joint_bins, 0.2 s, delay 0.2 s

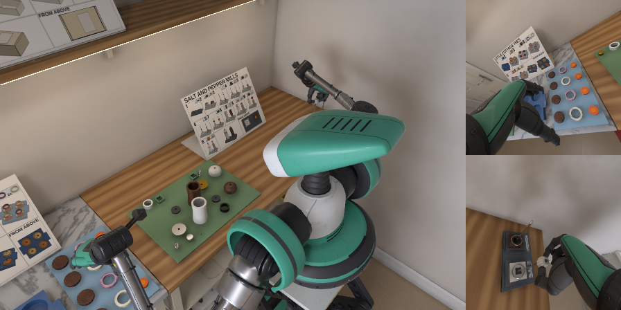R joints 85 74 -67 68 46 -111 100, 423 -664 178, -1 1 -100, -47 -88 0, 10, tips 17 30 107, 18 63 108, 6 45 63, -10 43 55, -22 42 51. L joints -4 55 56 126 64 -108 16, 343 480 239, 0 0 -100, -96 -26 0, 96, tips 15 12 123, 21 -106 124, 4 -106 125, -13 -107 122, -28 -104 102. Torso joints 264. Base. Camera -231 600 1037, 52 -55 -65, -73 -69 0

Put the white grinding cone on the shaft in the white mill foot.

124 128 128 129 130 131 131 0 128 128 128 128 128 128 128 128 128 128 128 128 128 128 128 128 128 128 128 128 128 128 255 128 128 128 128 128 128 128 128 128 128 128 128 128 128 128 128 128 128 128
